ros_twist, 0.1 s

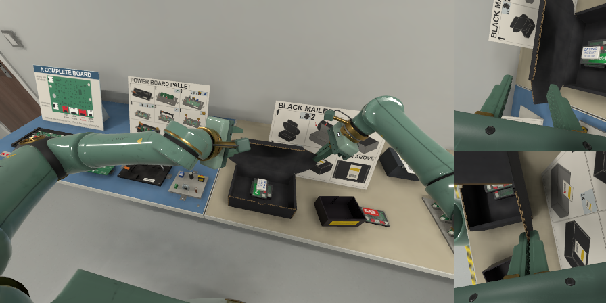R 582 -189 183, 0 42 -91, 100 -1 -1, 2. L 474 76 301, 76 -34 -55, -56 7 -83, 50. Base. Camera 113 18 633, 68 16 -72, 23 -97 0

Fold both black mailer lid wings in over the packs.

right_twist: {linear: {x: 0.000, y: 0.000, z: 0.000}, angular: {x: 0.00, y: 0.00, z: 0.00}}
right_gripper: {position: 0.000}
left_twist: {linear: {x: 0.082, y: 0.033, z: 0.024}, angular: {x: -0.30, y: 1.06, z: -0.01}}
left_gripper: {position: 0.050}
cmd_vel: {linear: {x: 0.000, y: 0.000}, angular: {z: 0.00}}
